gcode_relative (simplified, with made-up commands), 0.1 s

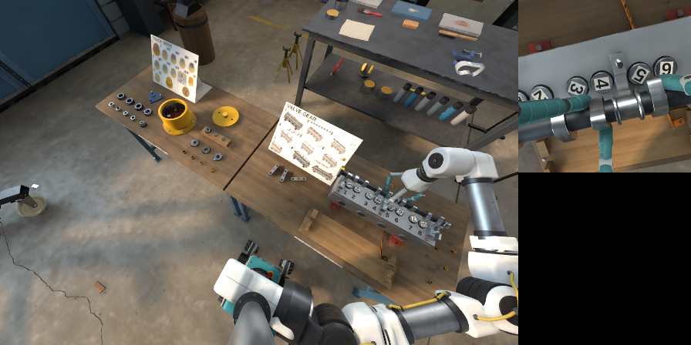R 588 -336 229, -1 0 -100, -76 -66 1, 59, tips 0 -22 198, 58 34 200, -16 11 200. Base. Camera 97 17 1012, 39 21 -90, 46 -89 -1

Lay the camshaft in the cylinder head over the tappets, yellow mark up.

G91 G1 X0.3 Y0.0 Z-7.5 A0.0 B0.0 C0.0 S44.4
